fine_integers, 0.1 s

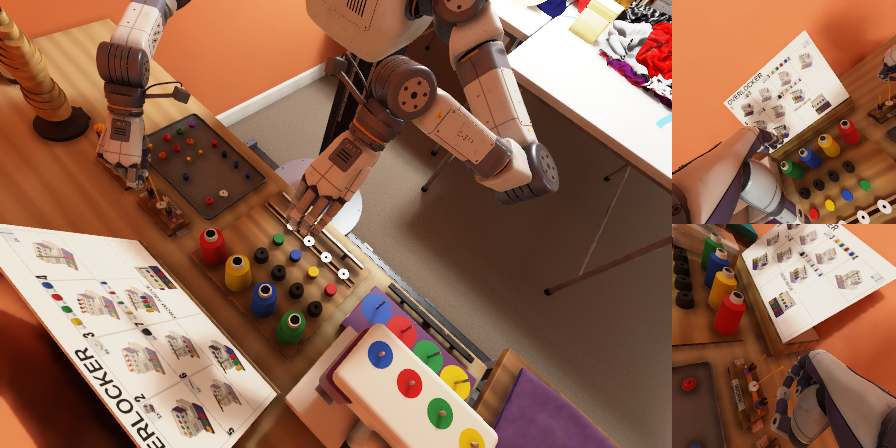R 633 -68 877, 0 0 -100, 77 64 0, 7, tips 17 31 107, 18 61 108, 6 44 68, -10 41 60, -21 41 54. L 500 290 1074, 0 0 -100, -100 0 0, 96, tips 15 12 123, 21 -106 124, 4 -106 125, -13 -107 122, -28 -104 102. Base. Camera 790 448 1550, -50 -19 -85, -65 73 22
63296,-6817,87712,13340,28436,38,668,1739,3095,10660,1821,6103,10779,638,4424,6761,-1035,4136,5976,-2128,4066,5441,50037,29037,107355,22220,-22200,-11,9600,1502,1197,12309,2111,-10565,12424,398,-10619,12530,-1255,-10691,12154,-2815,-10436,10223,0,0,0

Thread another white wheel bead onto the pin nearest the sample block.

63262,-6794,87258,13344,28436,29,395,1746,3215,10568,1884,5742,10620,638,4435,6766,-1057,4151,5951,-2071,4067,5434,50036,29035,107358,22219,-22200,-10,9600,1501,1195,12309,2112,-10563,12424,398,-10617,12531,-1256,-10692,12153,-2816,-10435,10223,0,6,-1
